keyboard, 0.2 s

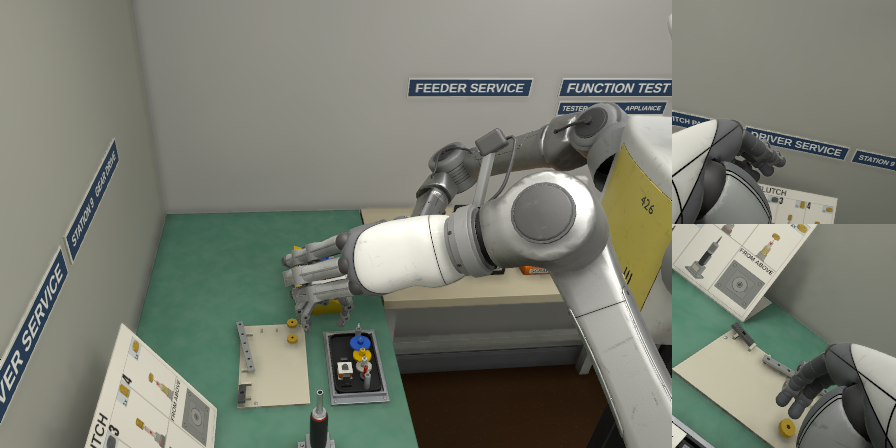R 10 885 905, -6 100 -4, -98 -6 -17, 58, tips 13 13 134, 25 90 135, 7 86 135, -11 44 71. L 25 382 496, -33 67 67, 91 3 41, 104, tips 9 10 133, 25 -112 135, 7 -113 135, -11 -113 131. Camera 1776, 2 56 83, 100 -4 0

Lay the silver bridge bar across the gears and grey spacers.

R> a27 f1 s1 i1 q1 x18 thumb 1 6 0 index 0 -7 0 middle 0 -7 0
